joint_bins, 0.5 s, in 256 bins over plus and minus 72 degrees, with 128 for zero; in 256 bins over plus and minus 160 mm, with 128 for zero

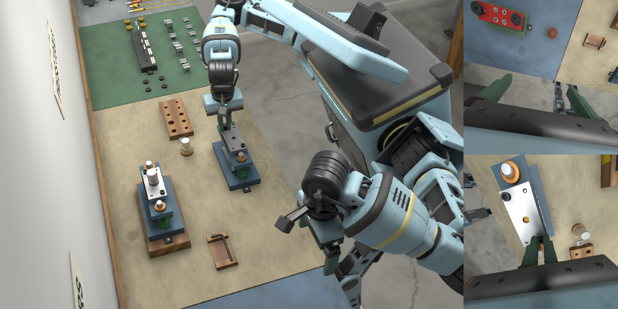R joints 125 49 -102 124 -82 84 167, 395 -201 1016, 0 0 -100, 100 -7 0, 11. L joints 146 72 -92 109 112 -115 42, 377 398 1204, 0 0 -100, 0 -100 0, 110. Torso joints 457. Base. Camera 679 897 2060, -18 -67 -72, -95 30 -4

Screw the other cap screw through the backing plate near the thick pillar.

127 128 128 128 128 128 121 61 128 128 128 128 128 128 128 255 128 128 128 128
